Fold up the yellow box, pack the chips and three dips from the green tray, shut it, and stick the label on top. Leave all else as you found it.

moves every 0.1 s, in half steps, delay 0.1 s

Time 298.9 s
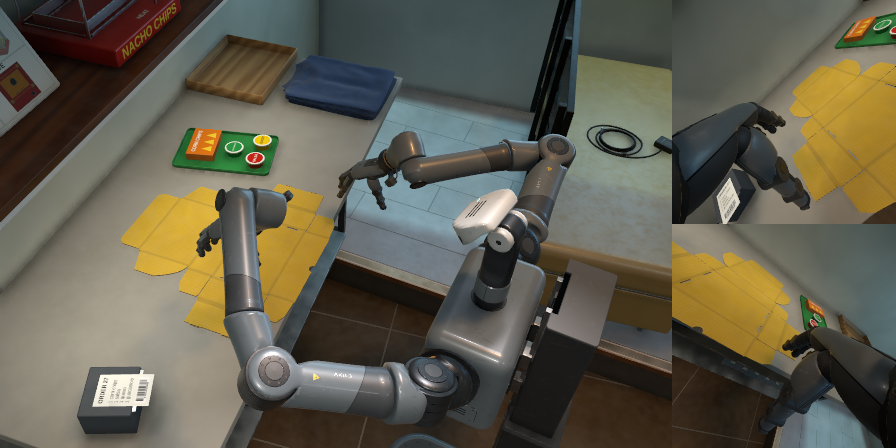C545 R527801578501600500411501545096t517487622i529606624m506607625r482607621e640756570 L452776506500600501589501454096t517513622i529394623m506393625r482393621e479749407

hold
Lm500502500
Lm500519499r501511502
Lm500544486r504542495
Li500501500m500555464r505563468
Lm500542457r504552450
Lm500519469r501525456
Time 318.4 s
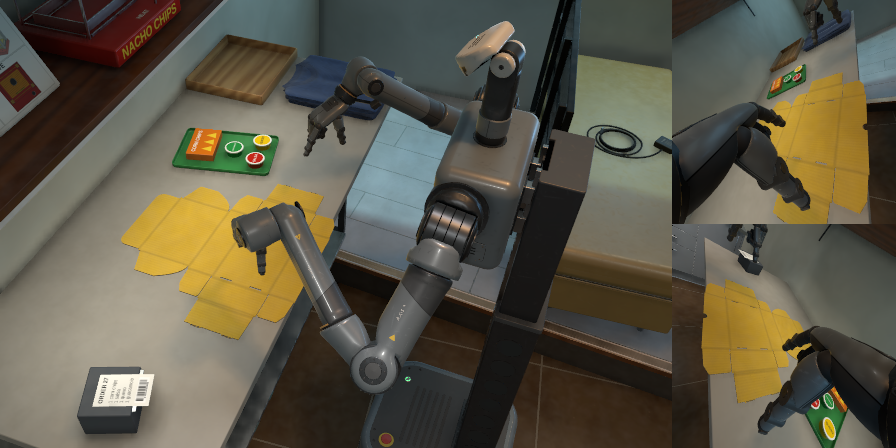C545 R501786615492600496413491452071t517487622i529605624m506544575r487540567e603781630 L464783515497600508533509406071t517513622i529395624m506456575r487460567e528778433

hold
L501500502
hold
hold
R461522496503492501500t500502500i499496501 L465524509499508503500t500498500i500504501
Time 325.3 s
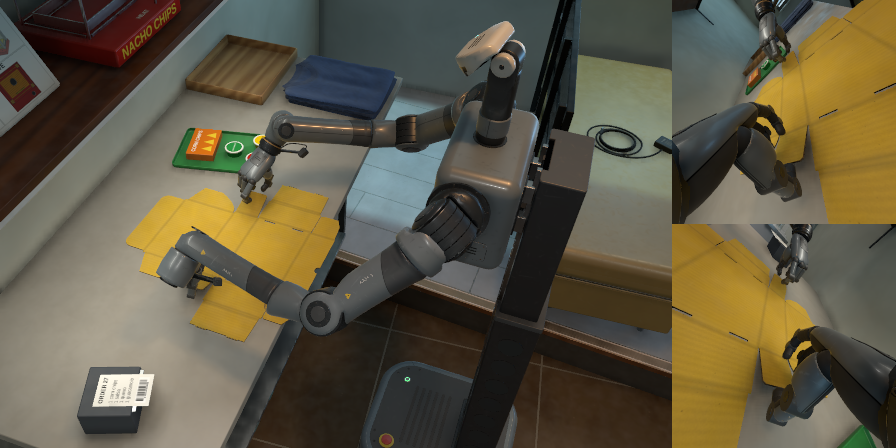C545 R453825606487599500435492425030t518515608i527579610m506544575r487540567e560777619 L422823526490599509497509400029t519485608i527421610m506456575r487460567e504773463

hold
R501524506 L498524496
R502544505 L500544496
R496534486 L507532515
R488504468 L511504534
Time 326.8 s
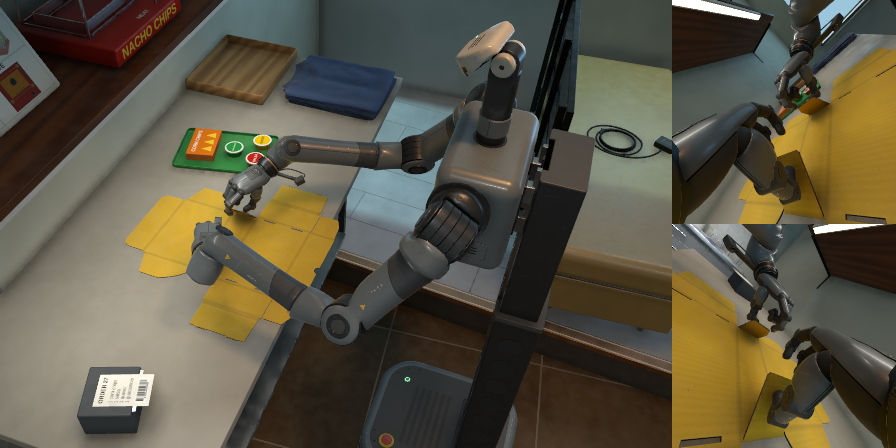C545 R442819580455586474438450440031t517514609i527579610m506544575r487540567e564786607 L432817553485586549505550414031t517486608i527421610m506456575r487460567e514784466

R494530481 L509530520514496502500t500499501
R499508498 L500508504503500501500
R509474520508496490500t500500499 L492472482486504498500t500500501
R516450541521492478500 L485446461472510495500
R525442555525488473500 L482442445465514496500t500501500
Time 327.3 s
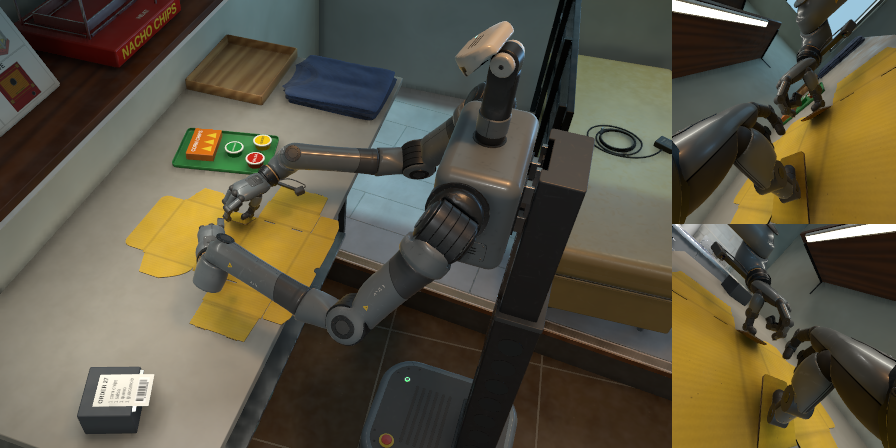C545 R441819579454584473439448441031t517514609i527579610m506544575r487540567e565788605 L432818554485585551505552415030t517485609i527421610m506456575r487460567e517787469

R532450560523484474500 L483452433466516498500t500501499
R542452560521482478500 L489452428469518499500
R547454551518482481500 L500452432473518499500
R534470531510488489500 L504468456484512498500
R513488509505496496500
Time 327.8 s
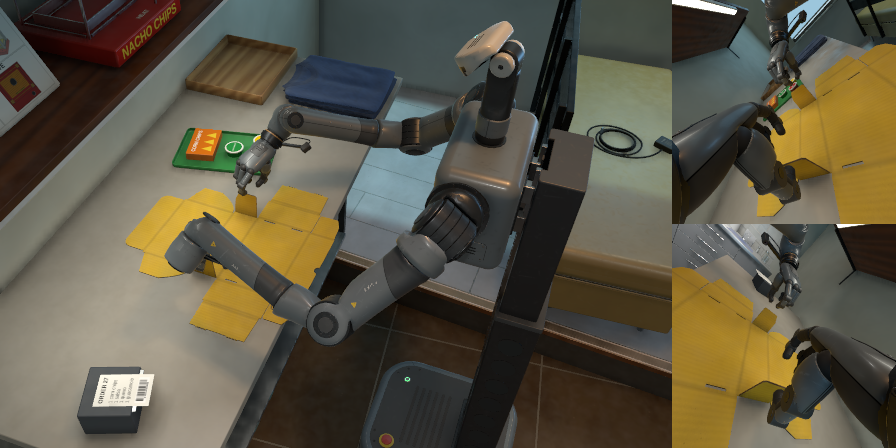C545 R452807594475596486440473424031t517514608i527579610m506544575r487540567e564779619 L429806535491596527492526404031t517486609i527421610m506456575r487460567e507776459

L499500498
hold
hold
hold
R502498499
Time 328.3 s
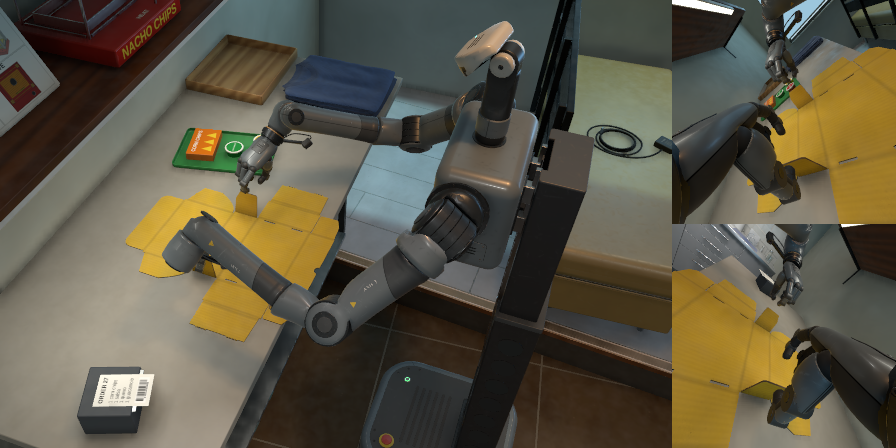C545 R453807595476596487441475424031t517514608i527579610m506544575r487540567e564778620 L429805535492596526492526404031t517486609i527421610m506456575r487460567e506775458

hold
hold
hold
R540502471497520493500 Lt500505507i500495507
R579504442494538487500 L505498506497502499500t500509513i501489515
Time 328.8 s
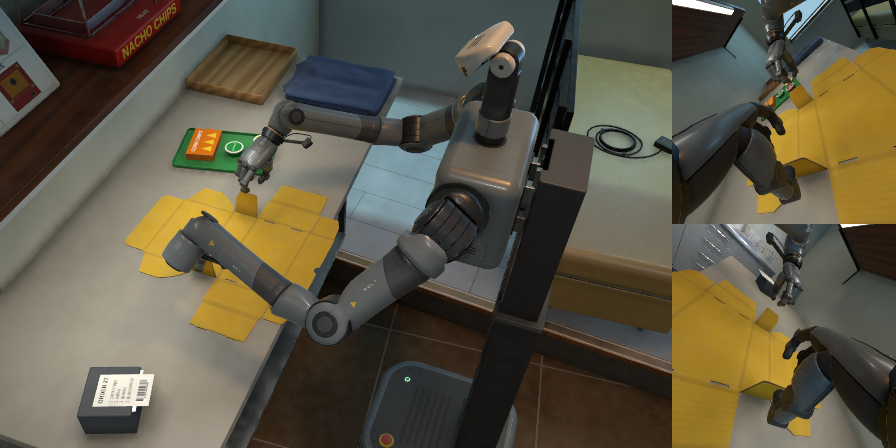C545 R453807594476596487439475425031t517514608i527579610m506544575r487540567e564778620 L429805535492596526492526404031t517486609i527421610m506456575r487460567e506775459

R601504428493546485500e600562473 L532496536489508490500t500513513i501487513
R601504428493548484500e590558457 L560494569478516481500t500510508
R594508431493548485500e585552444 L570498587471520476500i500496501
R585510435494548487500 L568500588471522476500
R574514436494546496500 L563506581474520477500t500501500
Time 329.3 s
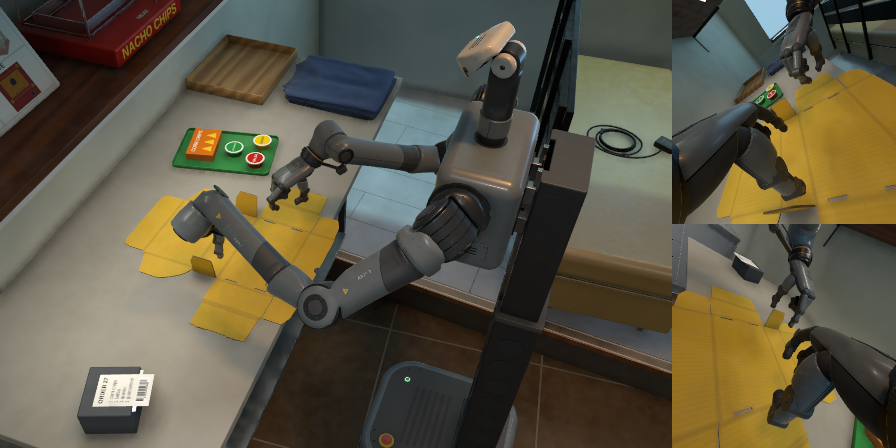C545 R479808576484598490411481459031t517514608i527579610m506544575r487540567e587793612 L442805548508599510483511402053t517500623i528406625m506456575r487460567e502772466

R564518438496544506500 L560516569477518478500
R552520441498544516500 L547534551482512484500
R542524442499544522500 L530554532489508490500
R534528443501542526500e585500411 L513574514
R532528444503542525500e571490435 L503582503
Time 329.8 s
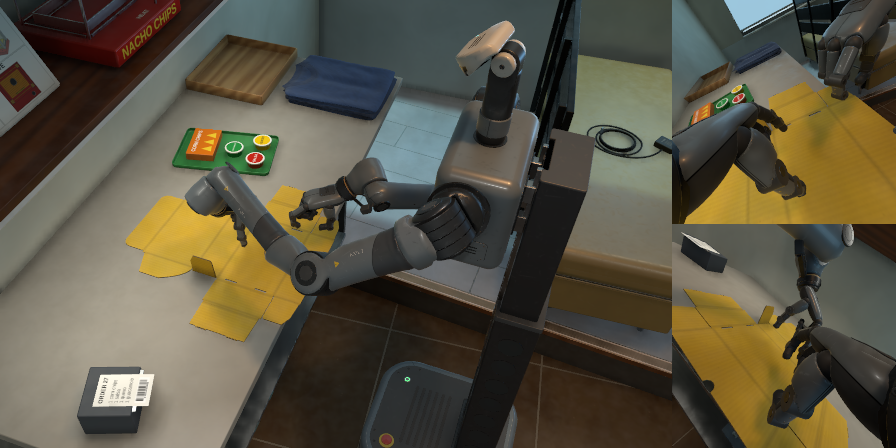C545 R493812561469595495405469500031t517514608i527579610m506544575r487540567e611800588 L454814562523597491471498404054t517501623i528406625m506456575r487460567e499768483

R533530446503540525500e558488449 L502570499
R530534449501536526500e538490467 L500548500
R523544463502526519500e513496501 L503534501
R511554482500514511500e494502525 L506528499
R502562495e488504527 L511532495
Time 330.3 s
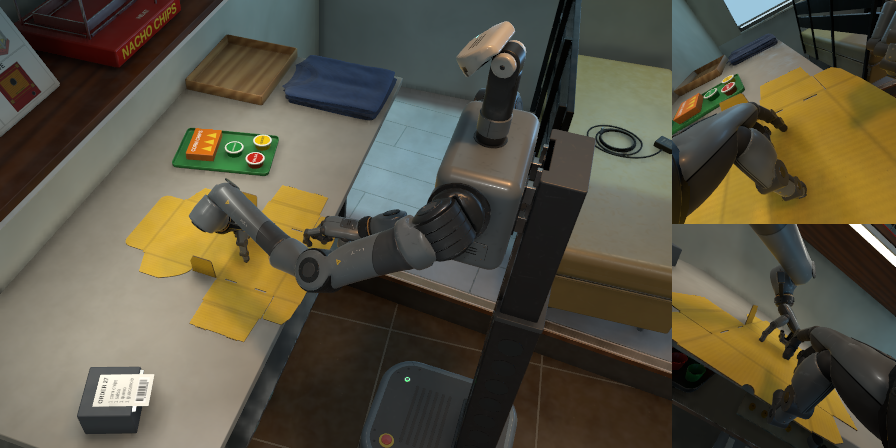C545 R500821550451587509418451528031t517514608i527579610m506544575r487540567e624798577 L455827562522597492472498404056t517503623i528406625m506456575r487460567e501770488

R496562502e490504518 L512538492499500498500
R495540502e495502509 L511538491t501496501
R496516502e497502503 Li500500501
L510538489t502495502
Lt502494502
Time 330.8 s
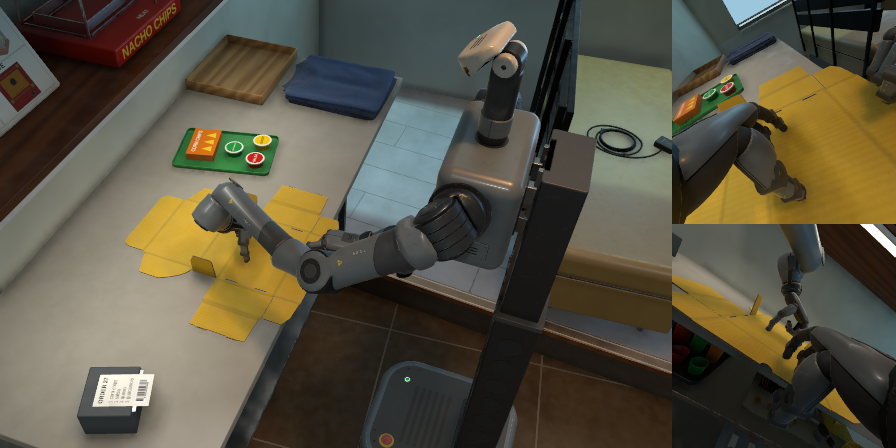C545 R500831549450586509419450529031t517514608i527579610m506544575r487540567e622798581 L455827562521597491472498404057t515504623i528406625m506456575r487460567e501771487

Lt503494501
Lt503496501i500501500
Lt502492502i499506501m500500499r500500499
R493502503 Lt502487502i499512501m500500497r500500497
R490502502 Lt502485502i499513501
Lt502482501i499516500m500500497r500500497
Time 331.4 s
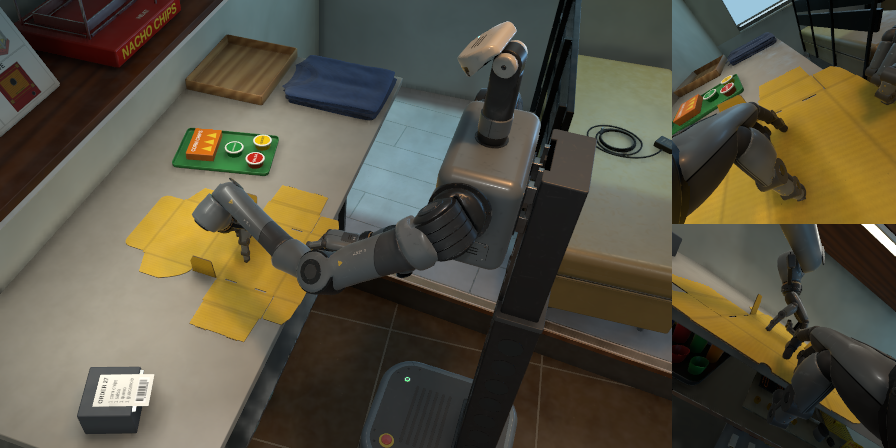C545 R500831550450586509418450529031t517514608i527579610m506544575r487540567e622799582 L455827562521597492472498404057t515504624i528407625m506456573r487460565e501771487

Lt503479501i499518500m500500497r500500497
Lt503480501m500500497r500500497
Lt503482502i499514501m500500497r500500497
R493504503 L507540490t503488501i500507501m500500497r500500497
R484512507 Lt503491501i500504501m500500497
